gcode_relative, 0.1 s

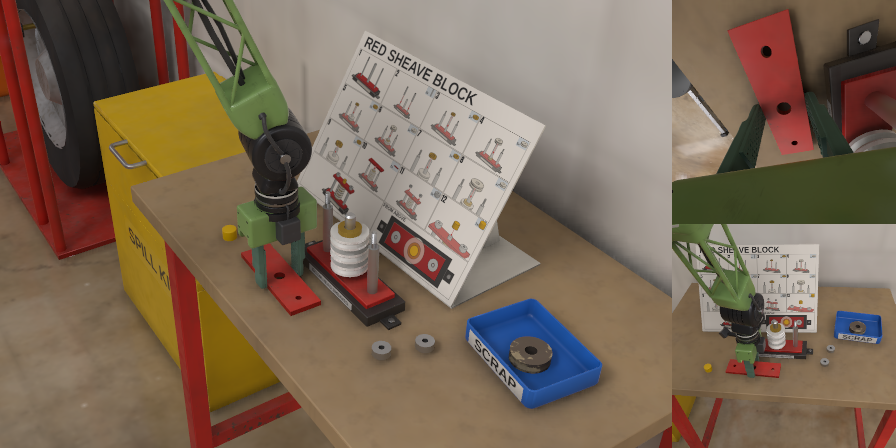R 818 -21 6, 0 0 -100, 98 18 0, 52. Base. Camera 521 -1070 857, 29 77 -57, 94 -34 1

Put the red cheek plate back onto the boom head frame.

G91 G1 X0.0 Y0.0 Z0.0 A0.0 B0.0 C0.0 S13.1
